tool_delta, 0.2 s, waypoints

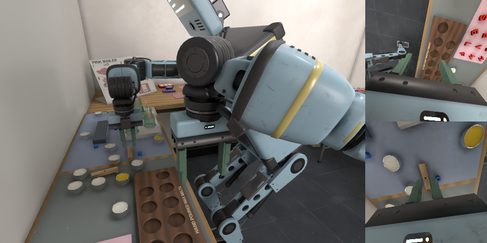R -200 361 643, 0 100 1, 96 0 26, 22. L 35 245 321, 0 100 0, -96 0 -27, 70. Base. Camera 408, -1 40 92, 100 2 0

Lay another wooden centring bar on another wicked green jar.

R500498509 L500500500
